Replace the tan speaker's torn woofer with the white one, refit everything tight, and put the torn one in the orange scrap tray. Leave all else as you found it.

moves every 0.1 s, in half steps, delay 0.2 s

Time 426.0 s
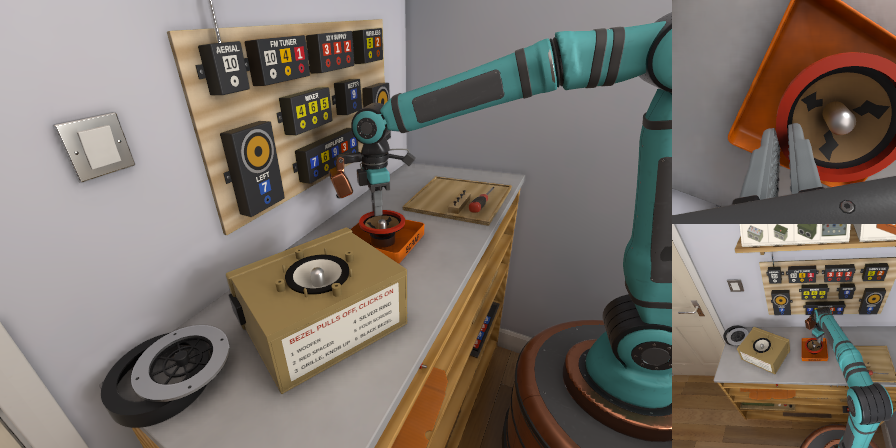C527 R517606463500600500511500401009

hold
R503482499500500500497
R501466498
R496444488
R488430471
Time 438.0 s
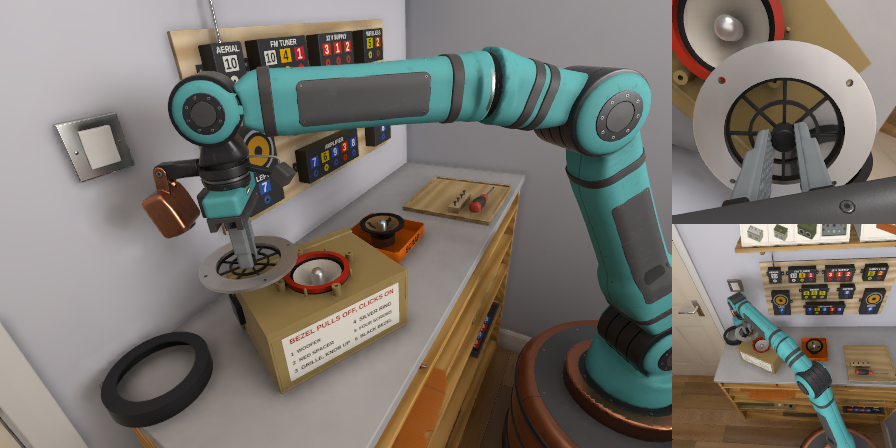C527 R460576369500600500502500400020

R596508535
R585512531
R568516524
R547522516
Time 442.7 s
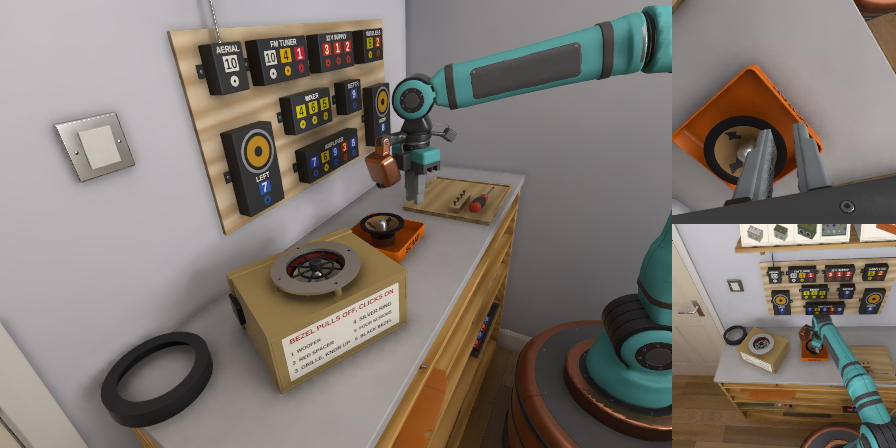C527 R540591445500600499550499414018

R600530612503474499500
R597528613502474501500
R597530613502476501500
R597530613503476499500
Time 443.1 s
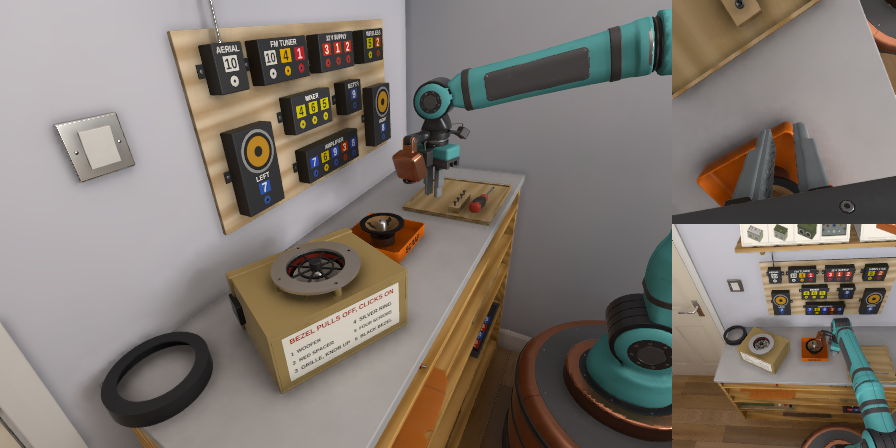C527 R555596462500600499562500422018

R598530612501476498500
R598528612501474498500
R595528608501476498500
R590528604503476499500
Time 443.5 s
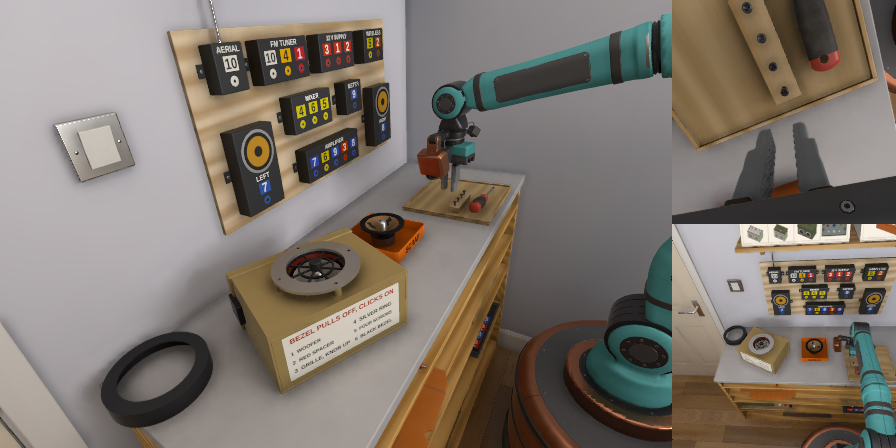C527 R570601480499600499572500431018

R576522586503482499500
R558516566503486499500
R536508540
hold
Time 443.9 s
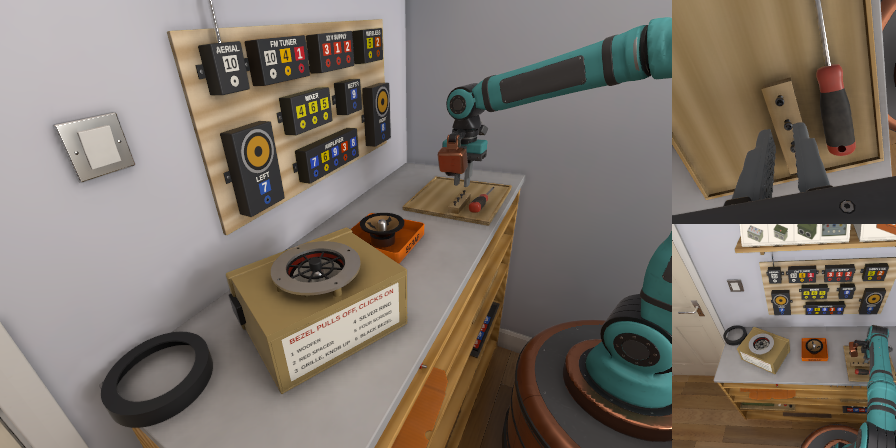C527 R583606496499600499580500440018

hold
hold
hold
hold
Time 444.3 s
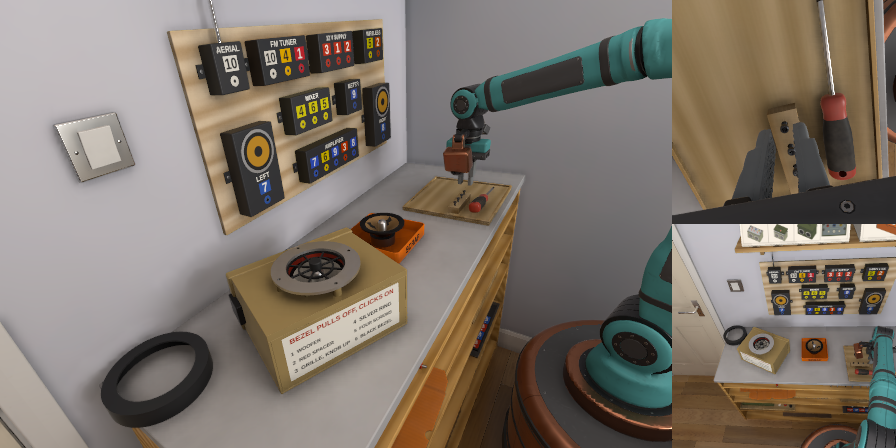C527 R587607500500600500581500442018

hold
hold
R499498497
R500498496
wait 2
R501498498
hold
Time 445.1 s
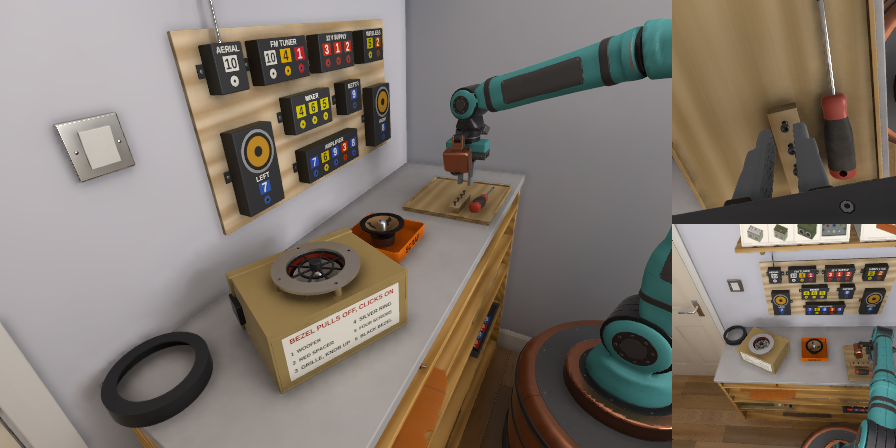C527 R586607499500600500581500442018

hold
R500510496500498500500
R498522495
R498532495
R500532496
R500524496
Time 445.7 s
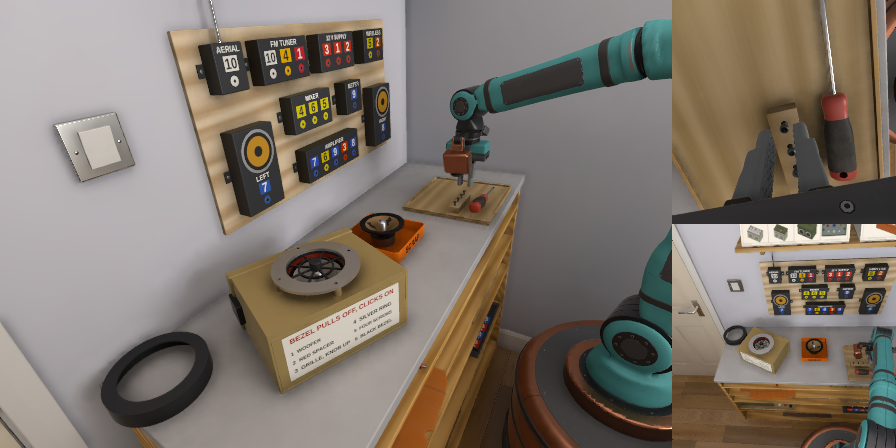C527 R586609499500600500582500442018

hold
hold
hold
R503498499500500500482
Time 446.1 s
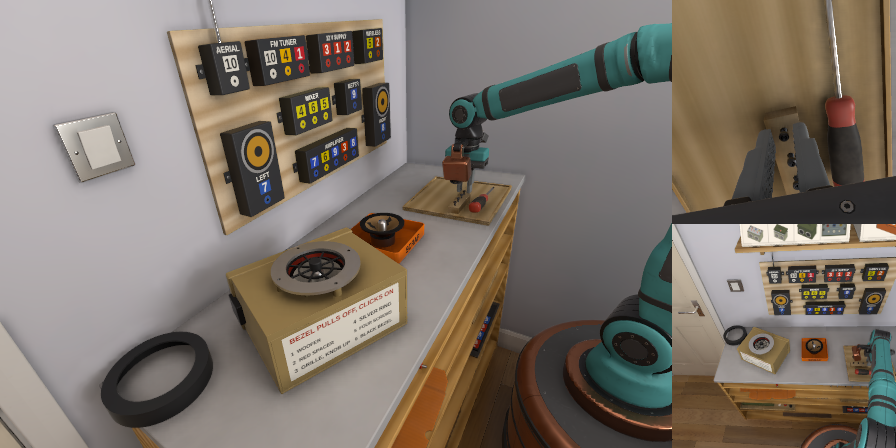C527 R586613499500600500582500443018

hold
hold
hold
hold
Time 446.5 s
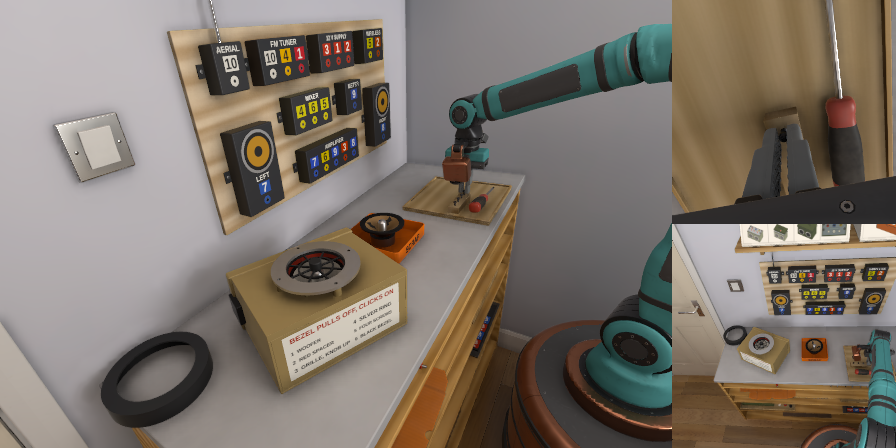C527 R586613499500600500582500443008

hold
R501482498
R501468498
R501452498
R500446496
R489446483500494500500
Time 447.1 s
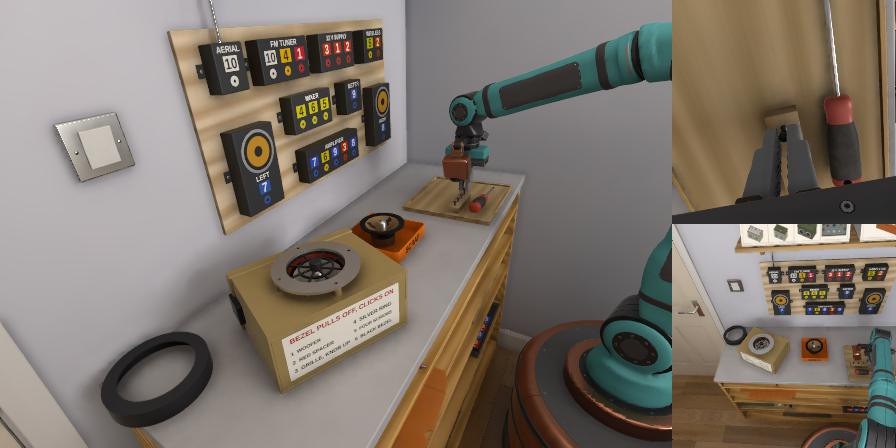C527 R586610499500600500582500443007

R476448467500484500500
R455454439500472500500
R436458417500460500500
R422462398500450500500
